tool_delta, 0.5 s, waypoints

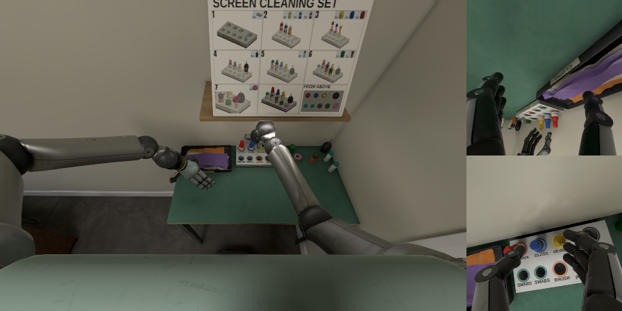R 126 663 573, 0 86 52, 99 8 -14, 62, tips 0 -41 145, 23 39 147, 0 39 147, -23 40 147. L -148 690 389, 39 89 23, -52 1 85, 126, tips 0 75 145, 23 -74 147, 0 -74 147, -23 -74 147. Base. Head 0 54. Camera 784, 0 81 58, 100 0 0

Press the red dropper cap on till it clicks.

R490465514509499505499t500500500i500500500m500500500r500500500 L500500500499500500500t500500500i500500500m500501500r500500500 B500500500
